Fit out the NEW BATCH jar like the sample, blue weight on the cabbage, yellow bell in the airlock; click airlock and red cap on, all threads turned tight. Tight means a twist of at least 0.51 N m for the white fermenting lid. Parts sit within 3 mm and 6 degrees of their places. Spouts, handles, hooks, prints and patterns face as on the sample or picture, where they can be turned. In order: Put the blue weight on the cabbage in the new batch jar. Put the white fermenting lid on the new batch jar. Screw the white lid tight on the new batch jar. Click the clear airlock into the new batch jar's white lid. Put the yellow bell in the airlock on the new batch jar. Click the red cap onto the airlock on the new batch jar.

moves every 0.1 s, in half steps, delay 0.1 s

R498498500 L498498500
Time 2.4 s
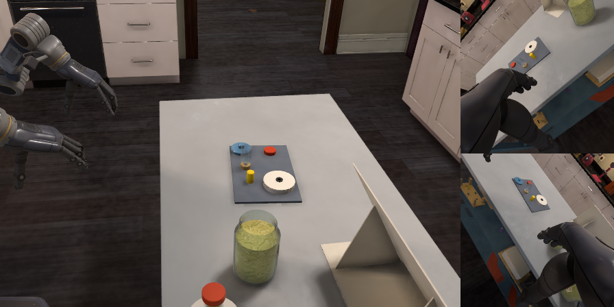C534 R411633425500600506578496563096t515488623i521606624m504606625r487607622l472604602e353644380 L407644508500600500400500498096t515512623i521394624m504394625r487393622l472396602e337641550

B503500498
B509501493
B519502486
B529502478
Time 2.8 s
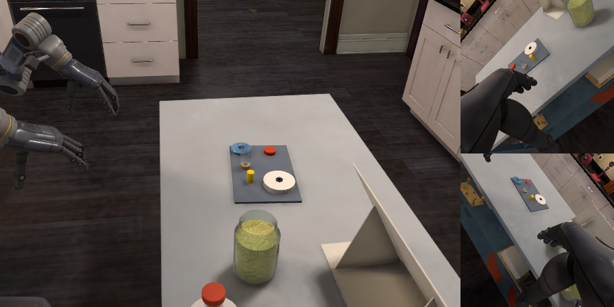C534 R413632424501600506579496561096t515488623i521606624m504606625r487607622l472604602e354644379 L409643506500600500400500500096t515512623i521394624m504394625r487393622l472396602e339641550

B537502472
L506504499 B543503467
R502502498 B549503463
B552503460
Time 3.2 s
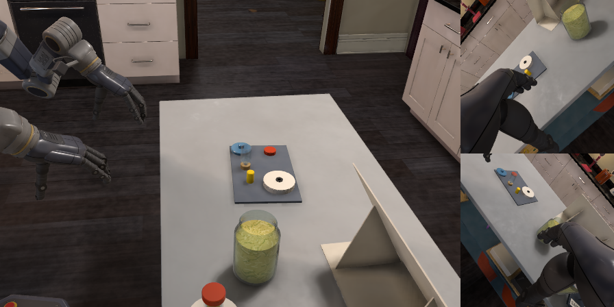C534 R427633415501600506584496554096t515488623i521606624m504606625r487607622l472604602e363644376 L431644498500600500400500509096t515512623i521394624m504394625r487393622l472396602e362641548

B554503459
B554504459
B553503460
B550503462
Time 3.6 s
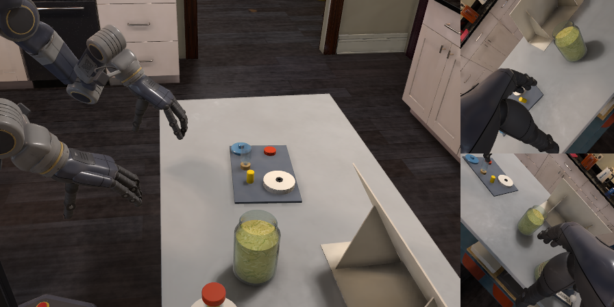C534 R445633401502600506590496543096t515488623i521606624m504606625r487607622l472604602e376644371 L459644482500600500402500521096t515512623i521394624m504394625r487393622l472396602e396641541

B545503466
B539503471
B531502476
B523502482
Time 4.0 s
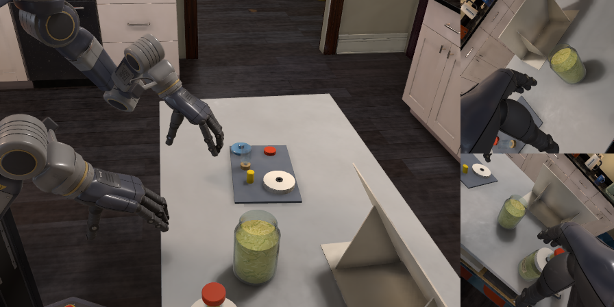C534 R458633388502600506594496534096t515488623i521606624m504606625r487607622l472604602e387644364 L480644467500600500405500531096t515512623i521394624m504394625r487393622l472396602e424641532

B513501490
hold
hold
hold
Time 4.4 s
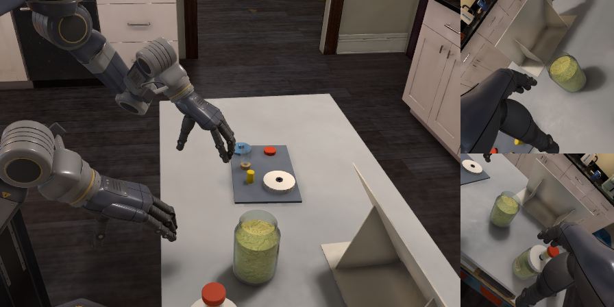C534 R460633384502600506595496532096t515488623i521606624m504606625r487607622l472604602e390644362 L485644463500600500406500533096t515512623i521394624m504394625r487393622l472396602e433641528

hold
hold
hold
hold
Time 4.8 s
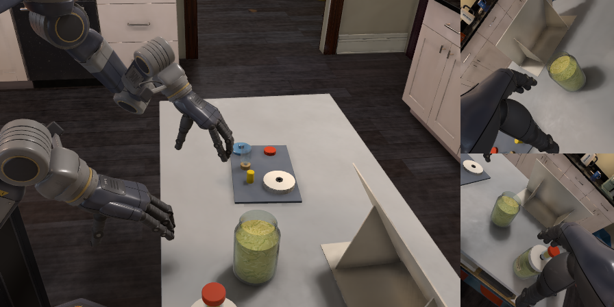C534 R460633385502600506595496532096t515488623i521606624m504606625r487607622l472604602e390644362 L484644463500600500406500533096t515512623i521394624m504394625r487393622l472396602e433641528

hold
hold
hold
hold
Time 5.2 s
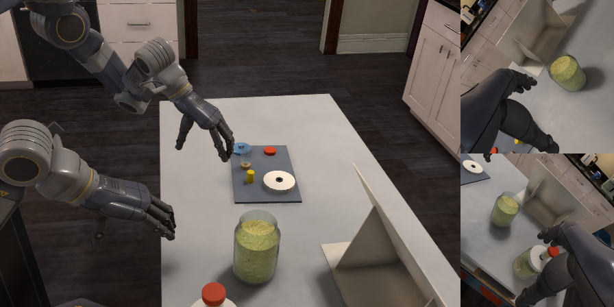C534 R460633385502600506595496532096t515488623i521606624m504606625r487607622l472604602e390644362 L484644463500600500406500533096t515512623i521394624m504394625r487393622l472396602e433641528

Li499500500m500510500r500504501
Li497500500m500534493r500524499l501512505
Li495500500m501555471r501558481l504543504
Li495500500m502549457r502560455l507563481
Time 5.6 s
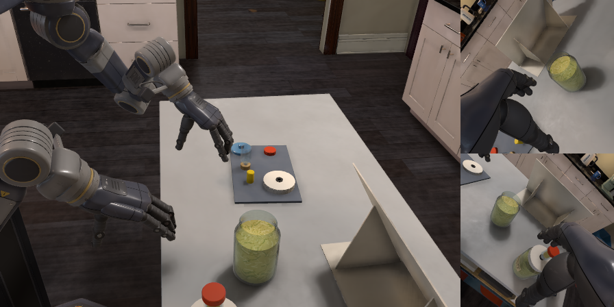C534 R460633385502600506595496532096t515488623i521606624m504606625r487607622l472604602e390644362 L485644463500600500406500533091t515512623i519394624m504418622r487409622l473403606e433641528

Lm502527461r503538450l506550456
Lm501508479r502511467l503522459
Lm501503492l500502478
Lm500500495l500499491
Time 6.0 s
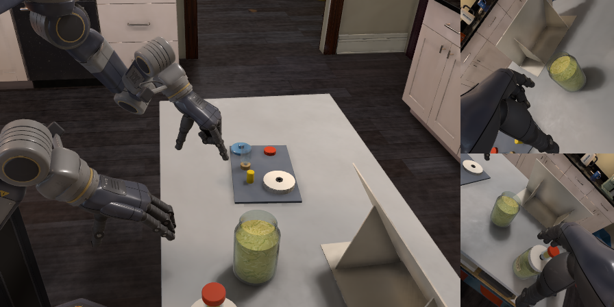C534 R460633385502600506595496532096t515488623i521606624m504606625r487607622l472604602e390644362 L485644463500600500406500533072t515512623i515395624m506456579r490460571l479462566e433641528

Lr500499496
hold
hold
Lr500500499
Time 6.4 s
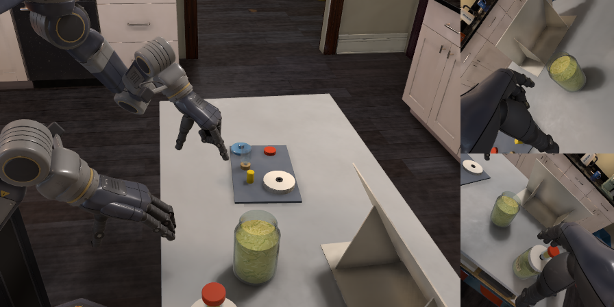C534 R460633385502600506595496532096t515488623i521606624m504606625r487607622l472604602e390644362 L485644463500600500406500533072t515512623i515395624m506456575r490459567l479461560e433641528

Rt500496499i500505498m500502499r500501500
Rt500488495i500514493m500509495r500506497l500502498
Rt499481489i500520487m500517489r500512493l499509494
Rt501481486i500519485m500518487r500520486l499513490
Rt500487488r500515489l497519483
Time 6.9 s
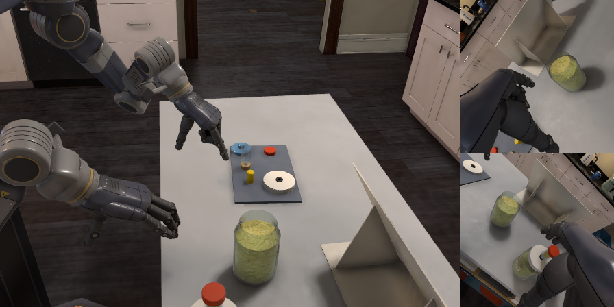C534 R460633385502600506595496532096t515473616i521621616m504618618r487615617l472608600e390644362 L485644463500600500406500533072t515512623i515395624m506456574r490460566l479461560e433641528

Rt499494493i500506493m500509492r500508493
Rt497498497m500505496r500506495
Rt500499498r500504496l500503496
Rt501499499
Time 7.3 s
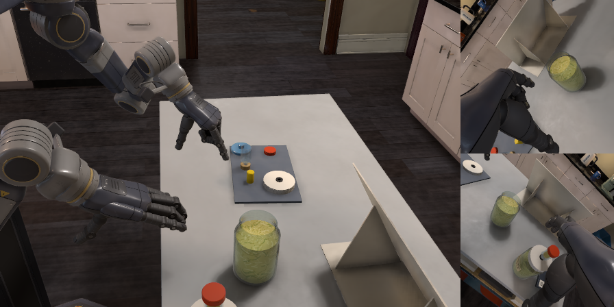C534 R460633385502600506595496532096t513464607i521629607m504630608r487629606l469624585e390644362 L485644463500600500406500533072t515512623i515395624m506456574r490460566l479461560e433641528

hold
hold
R497500505504504501500t501503504i500496504m500496504r500496504l501496505 L507504513502500500500t500496501i500509502
R496504511509508502500t500511510i500488510m500488510r500488510l502495506 L518510529504500499500t500488502i500517502
R500508520515514505500t500508507i500499501m500499500r500494505l501497503 L531518551505500497500t500489501i500516501
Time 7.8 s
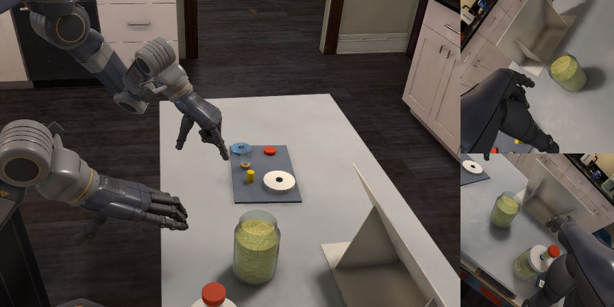C534 R460633385502600507595496530096t515464607i521629608m504630609r487630605l470623586e390644362 L485644464500600501406500533070t515511623i515397624m506456574r490460566l479461560e433641528

R506514529522520506500t500514508i500493504m500496501r500495504l501497503 L542526571507500496500t500487500i500511500
R511518532526524505500t501500500i500496503m500496503r500497503l501496504 L548530584509500496500t500490500i500511500e461498529
R514522530529524504500t500498499i500496503m500496504r500496503 L548532590511500496500t500489500i500512500e465494528
R518522527529526504500t500497498i500497502m500497503l500499501 L546532592511500496500t500488500i500511500e464496524
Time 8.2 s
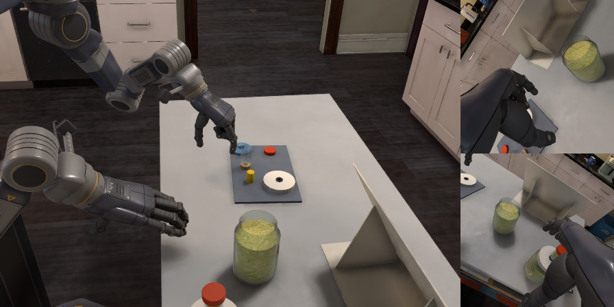C534 R462636391500598522599496516096t515477616i521621614m504623614r487622612l472617593e388647367 L494649478502600506406500533046t515496624i515415626m506456574r490460566l479461560e425641533

R520524524529526502500t500501501i500498502m500498502 L542532593509500496500t500489500i500512500e467496519
R521526524529526500500t500505502i500498501m500497501 L538534594511500496500t500490500i500506500e469494519
R521526522529526500500t501519507i500490504m500492502 L533534595511500496500t500491500i500506500e471494518
R519526523528524498500t500503502i500498501m500499501 L529532596511500496500t500501500e473494516
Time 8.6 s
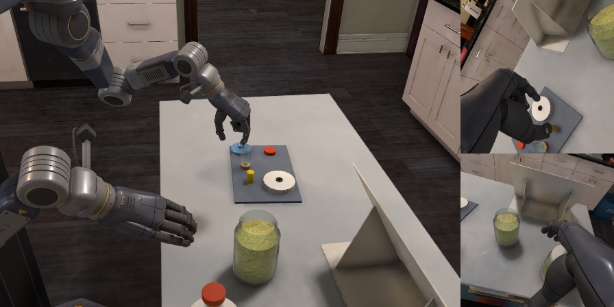C534 R466640397503592540600497499096t515474615i521618616m504620617r487619614l472615594e383651375 L503656497504599513406500533027t515484625i515428626m506456574r490460566l479461560e418640538

R519528523530524496500t500509504i500496502m500498501 L525532599511498496500t500491498i501514497m500500498r500500498l500499498e477494515
R521528520529526494500t500491496i500506498m500504499 L521532600511498494500t500497500i500501500m500501500r500500499l500500499e477494515
R521528520527526492500m500502499 L517534601511500494500t501491498i501507498m500500499
R519528521527526492500t500492496 L513534599509500496500t500499501i499494501m500500501r500500501
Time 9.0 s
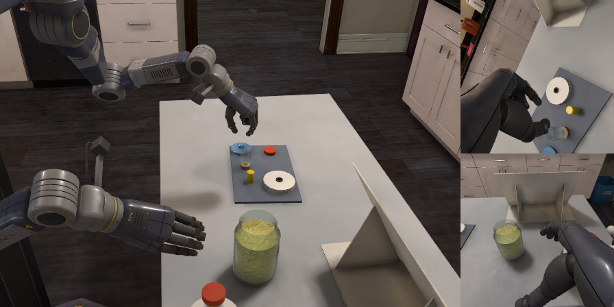C534 R472647403516579560597498477096t515484620i521614619m504616619r487619614l472615594e376654384 L511664521508597522405500533013t515475624i516438624m506456573r490460565l478461559e412638541

R518530519527526490500 L509532600509500496500
R520532518526526488500 L503532602511500496500i499494501
R520532518526526488500 L499530602511500496500e485486515
R518532519526526486500 L496530599511500496500e487484517
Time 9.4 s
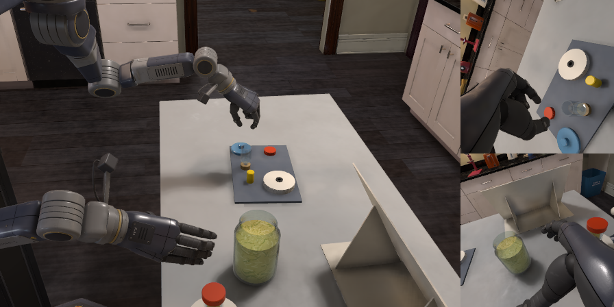C534 R477652407531566568592498460096t516476616i521618617m504618618r487619614l472615594e366655394 L513671541510595528406500533015t515474625i515433625m506456574r490460566l478461559e408637544

R518532517525526484500 L495528591511500496500
R520534516525526482500 L494520567507500496500
R520534516525526482500 L495510542
R519536514523526483500 L497504517504500499500
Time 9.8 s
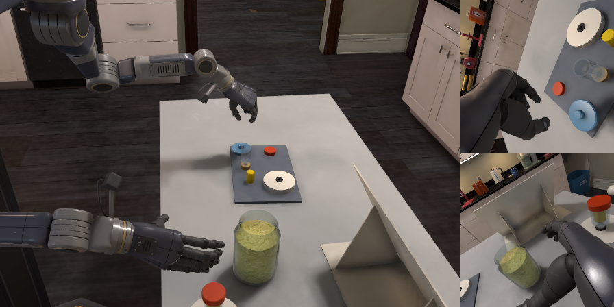C534 R483660412553546571581499441096t515476616i521618617m504618618r487619614l472615594e359654401 L513678564513593536406500533016t515474625i515432625m506456574r490460566l478461559e406634547

R519534514523526481500
R519536514520528479500 L497498497
R519536514520528477500
R517532515519526475500
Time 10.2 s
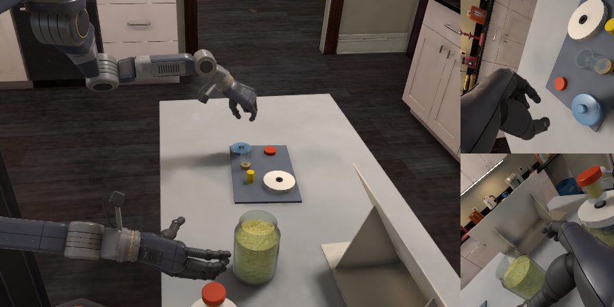C534 R489667416572526565567500426096t515476616i521618617m504618618r487619614l472615594e357654403 L513679566513592537406500533016t515474625i515432625m506456574r490460566l478461559e406634547

R515530513518522478500
R512524510513518483500
R507520503506514491500
R502512498
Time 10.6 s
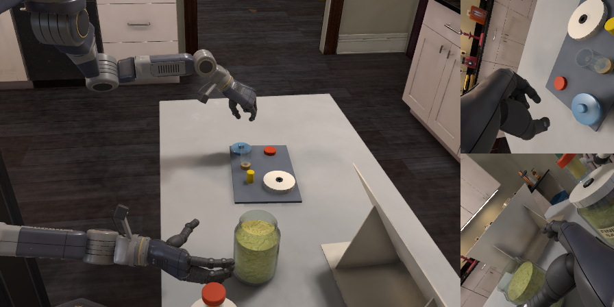C534 R493673419584506554554500416096t515476616i521618617m504618618r487619614l472615594e364655394 L513679567513592537406500533016t515474625i515432625m506456574r490460566l478461559e406634547

R498502500502502498500
hold
hold
hold
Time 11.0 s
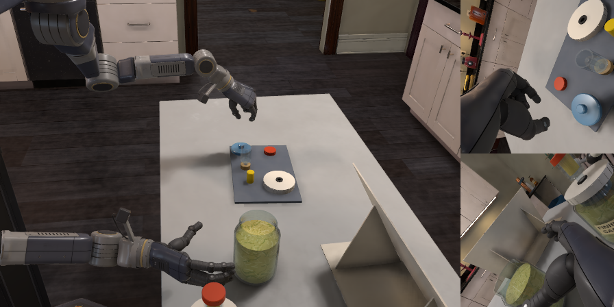C534 R494675419586503551551500414096t515476616i521618617m504618618r487619614l472615594e368655389 L513679566513592537406500533016t515474625i515432625m506456574r490460566l478461559e406634547

hold
R495498497 L497496497
R495496495
R495496497 L495496497
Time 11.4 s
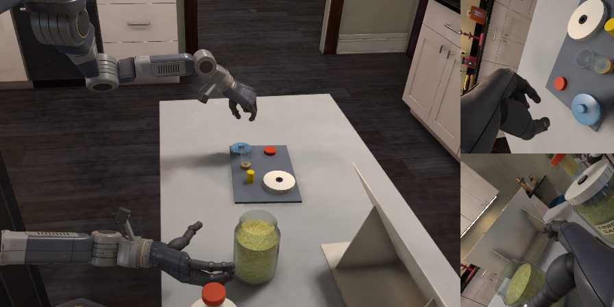C534 R494675419586503551551500414096t515476616i521618617m504618618r487619614l472615594e368655389 L513679566513592537406500533016t515474625i515432625m506456574r490460566l478461559e406634547

hold
L498498498
hold
R498504498 L498502500
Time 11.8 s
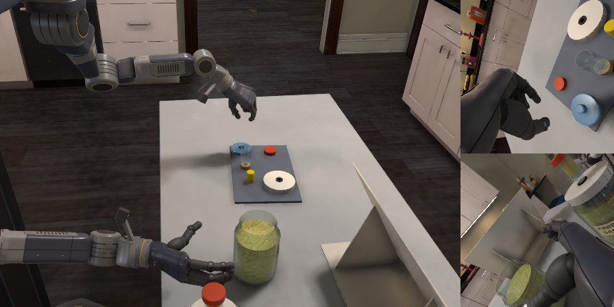C534 R494674418586503551551500414096t515476616i521618617m504618618r487619614l472615594e367655390 L513679566513592537406500533016t515474625i515432625m506456574r490460566l478461559e406634547

R496516499e501518496 L498514500e501514504
R496532499e500536498 L498532498e501534504
R498544498e502544498 L498544498e500544500
R498550498e508542490 L498550498e501544496
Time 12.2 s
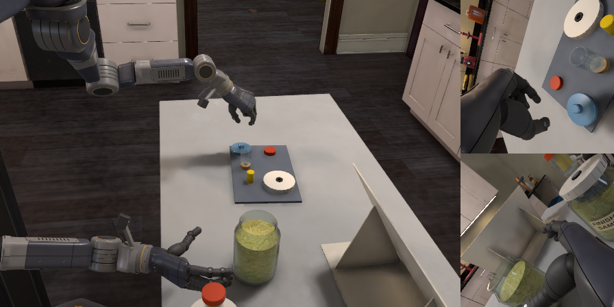C534 R493680418586503551551500414096t515476616i521618617m504618618r487619614l472615594e367659389 L513684566513592537406500533016t515474625i515432625m506456574r490460566l478461559e406638547

R498546498e507540492 L498546498e502544498
R497542497e502540498 L498540498e502542500
R498534498e497540505 L498530498e500538502
R498518498e492534510 L498518498e501528506
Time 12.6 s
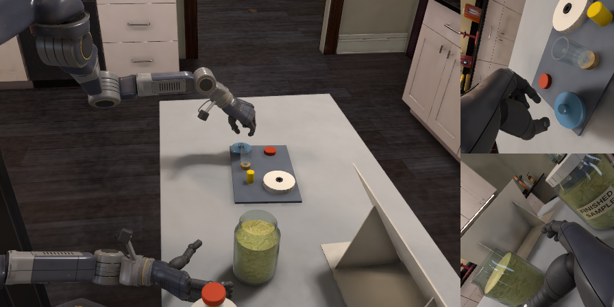C534 R493690418586503551551500414096t515476616i521618617m504618618r487619614l472615594e368668388 L513694566513592537406500533016t515474625i515432625m506456574r490460566l478461559e406647546

Re493516508
hold
hold
hold
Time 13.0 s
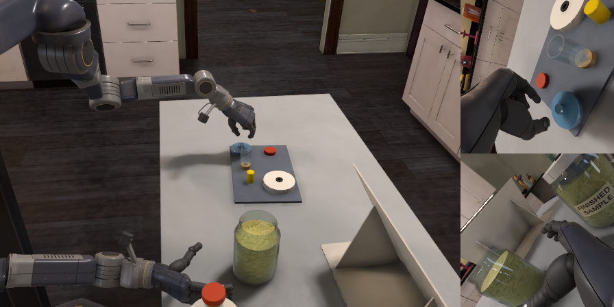C534 R494691418586503551551500414096t515476616i521618617m504618618r487619614l472615594e367672390 L513696566513592537406500533016t515474625i515432625m506456574r490460566l478461559e406651547

hold
L495506497
L491516494
L488528492
L488534492t500494500i500504500
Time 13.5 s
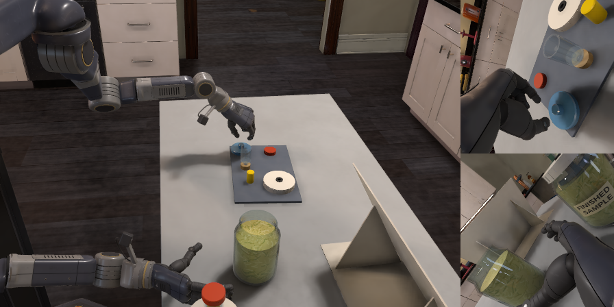C534 R494691418586503551551500414096t515476616i521618617m504618618r487619614l472615594e367672390 L512698565513592537406500533016t515474625i515432625m506456574r490460566l478461559e405652546

L492530491t500493500
L495522495t500493500i500505500
Lt500494500i500505500
Lt500497500i500501500
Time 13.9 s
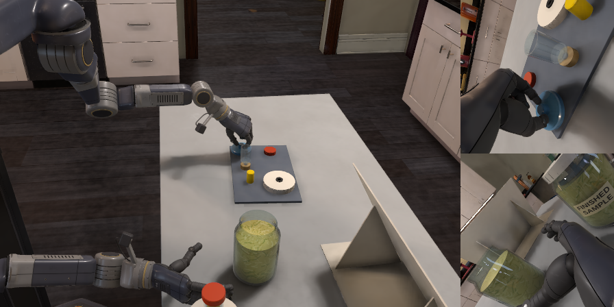C534 R494691418586503551551500414096t515476616i521618617m504618618r487619614l472615594e367672390 L511704564513592537406500533008t515469625i515435625m506456574r490460566l478461559e404654543

L498502500t501495498i501505498r500500499
Lt502490496i502511496m500500497r500500497l501499498
Lt502486495i502515495
Lm500500497r500500497l501499497
L498500498i502513496m500500497r500500497
Lm500500497l500500498
Lm500500497r500500497l500500498
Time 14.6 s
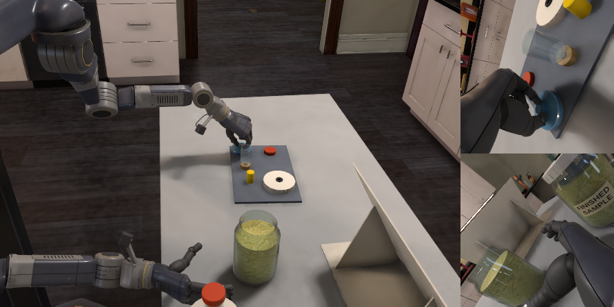C534 R493691418586503551551500414096t515476616i521618617m504618618r487619614l472615594e367672390 L511705564513592537406500533005t515466624i515437625m506456570r490460562l479460556e404654543

hold
L498498498m500500497r500500497l500499498
L498490498
L498474498500502500500t502489497i502511497m500500497r500499498l500499498
L499446494500508498500t502493498i501507498m500500497r499499498l500499498
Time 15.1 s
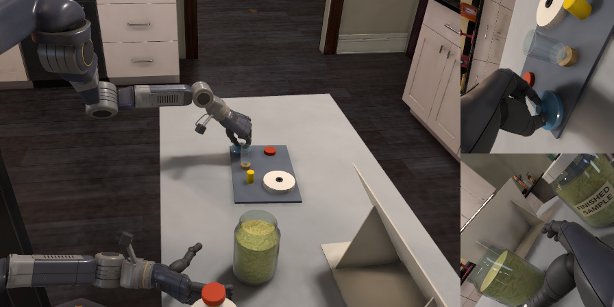C534 R494691418586503551551500414096t515476616i521618617m504618618r487619614l472615594e367672390 L511704564513592537406500533005t515466624i515437625m507456566r491460558l479459553e404654543

L498420488500514498500t501495499i500505499m500499498
L497404476500520500500t500494498i500506498r499498499e500466537
L498398462500524500500t500492498i501508498e504460540
L500406443498526500500t500490497i501509497
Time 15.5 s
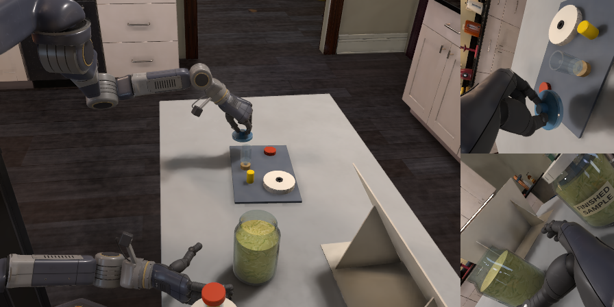C534 R494691418586503551551500414096t515476616i521618617m504618618r487619614l472615594e367672390 L511686560518592535410500544006t516467624i515437625m507455564r490458556l478458551e403650548

L501414428500526500500t501489496i502510497
L501426416500526500500t501488496i502512497m500500499
L501436410500526500500t501486496i502513496
L502446403500526500500t501487496r500500499e534476515
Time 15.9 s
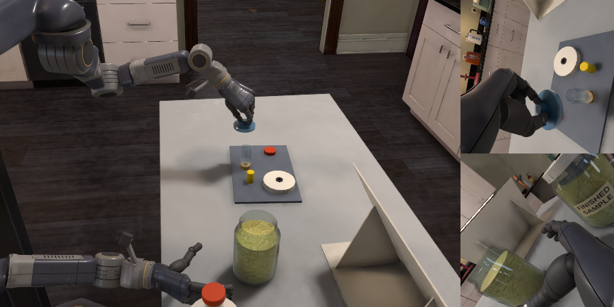C534 R494691418586503551551500414096t515476616i521618617m504618618r487619614l472615594e367672390 L511671547524592532419500559006t516467624i516437625m507455563r490457557l478458551e406644554

L503454399498526500500e539478512
L502464395498526500500e544484505
L503472391500526500500e549488500
L503478391500526500500e554488495
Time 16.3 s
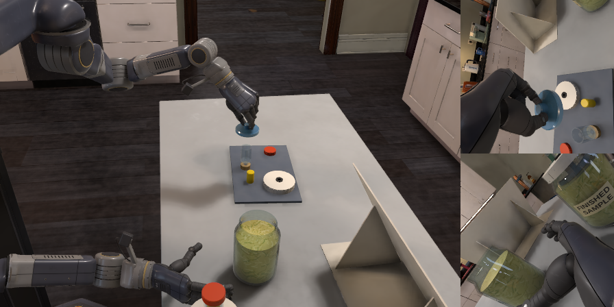C534 R494691418586503551551500414096t515476616i521618617m504618618r487619614l472615594e367672390 L513660522530592525434500575006t515466624i515437625m507455563r490457556l478458551e414640556

L501482391500524500500e558488492
L501486389500526500500e559490488
L503490389500526500500e563492480
L503494389498526498500e564492474
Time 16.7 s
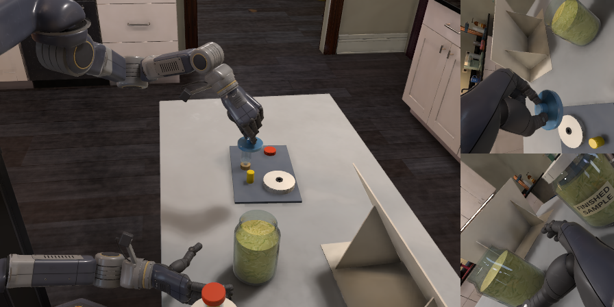C534 R494691418586503551551500414096t515476616i521618617m504618618r487619614l472615594e367672390 L514657498534592520450499587006t515466624i515437625m507455563r490457556l478458551e427637554

L503498389498526498500e563492470
L503502389500526500500e566492465
L503504389500526500500e567492459
L503508391500526498500e564494454
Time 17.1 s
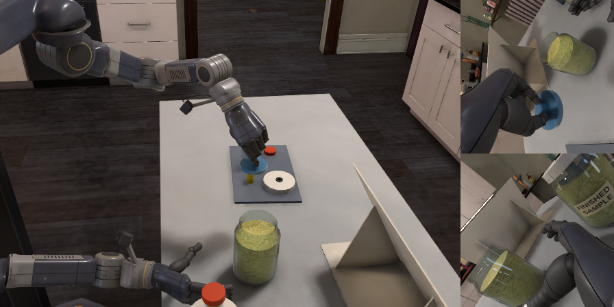C534 R494691418586503551551500414096t515476616i521618617m504618618r487619614l472615594e367672390 L516657473537592513468500595006t516466624i515437625m507455563r490457556l478458551e441635548

L501510391500526498500e561494448
L501514391500526500500e557494443
L502516393498524500500e552494438
L503516407498522498500e543494444
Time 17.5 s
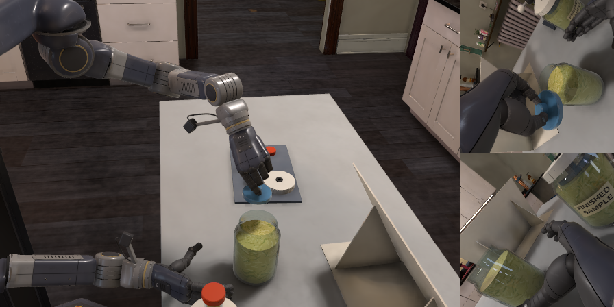C534 R494691418586503551551500414096t515476616i521618617m504618618r487619614l472615594e367672390 L517661449538592505487500599006t515466624i515437625m507455563r490457556l478458551e455633536

L501514426500518498500
L499506455500510498500
L498500482
L499498496498502500500
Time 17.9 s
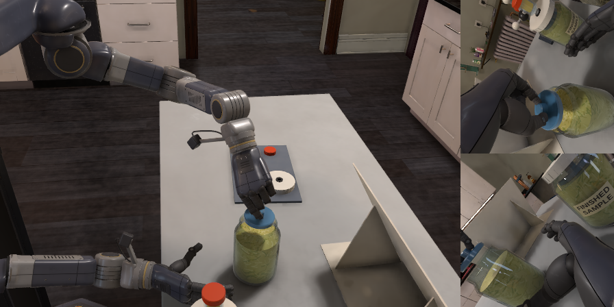C534 R494691418586503551551500414096t515476616i521618617m504618618r487619614l472615594e367672390 L518663435539592501498500600006t515466624i515437625m507455563r490457556l478458551e462632526

hold
hold
hold
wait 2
L496500501
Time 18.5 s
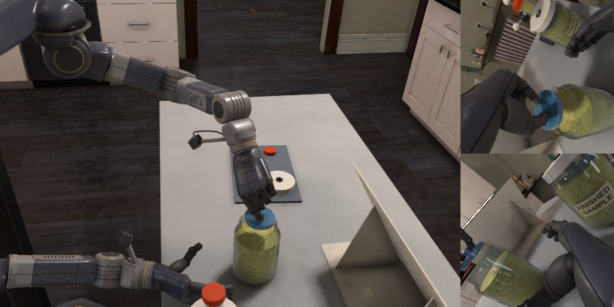C534 R494691418586503551551500414096t515476616i521618617m504618618r487619614l472615594e367672390 L518663435539592500499500600006t515466624i515437625m507455563r490457556l478458551e462632526

hold
L496498501
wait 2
L496502501
L496508501
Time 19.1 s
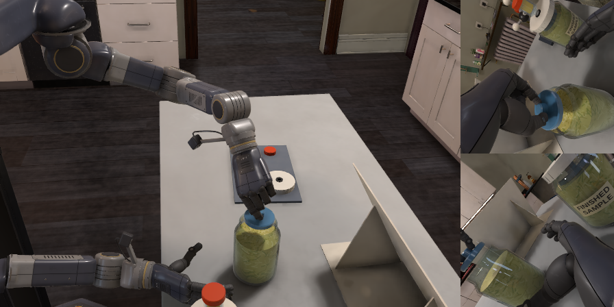C534 R494691418586503551551500414096t515476616i521618617m504618618r487619614l472615594e367672390 L518664435539592500499501600006t515466624i515437625m507455563r490457556l478458551e462632526

L496520501
L497532503498500500500
L497540503
L498542500
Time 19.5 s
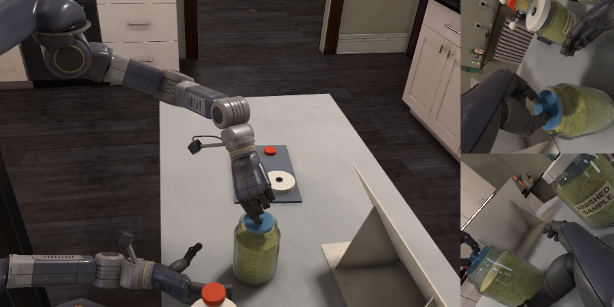C534 R494691418586503551551500414096t515476616i521618617m504618618r487619614l472615594e367672390 L517668436538592499499501600006t515466624i515437625m507455563r490457556l478458551e460635526

L498532498
L498518498
L498508500
hold
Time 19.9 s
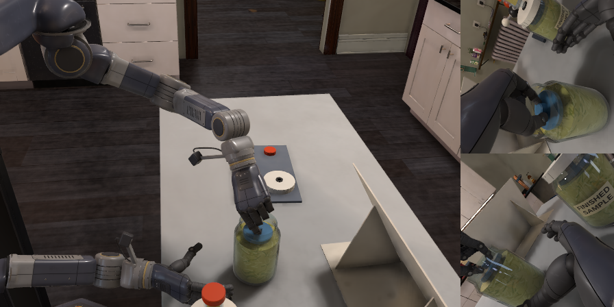C534 R494691418586503551551500414096t515476616i521618617m504618618r487619614l472615594e367672390 L517676436538592499499502600006t515466624i515437625m507455563r490457556l478458551e458639526

hold
hold
Lt500493498i501507498
Lt501500500i500501500
Lt500502500i500499500
